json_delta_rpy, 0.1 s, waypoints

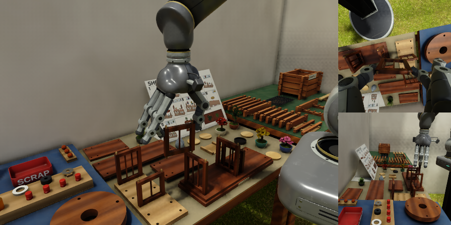R 433 134 251, 1 1 -100, 46 89 1, 86, tips 0 -58 176, 30 105 172, 0 51 178, -30 101 174. Base. Camera 61 625 524, 60 -72 -35, -78 -63 -3

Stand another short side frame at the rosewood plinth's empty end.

{"arm": {"position": {"x": -8.3, "y": -58.7, "z": 10.9}, "rotation": {"roll": -0.1, "pitch": 0.7, "yaw": -11.4}, "grip": 0.46, "thumb": {"thumb_x": 0.0, "thumb_y": 14.5, "thumb_z": -0.9}, "index": {"index_x": 0.0, "index_y": 2.6, "index_z": -1.8}, "middle": {"middle_x": 0.0, "middle_y": -22.0, "middle_z": -3.0}, "ring": {"ring_x": 0.0, "ring_y": -0.9, "ring_z": 0.5}}}
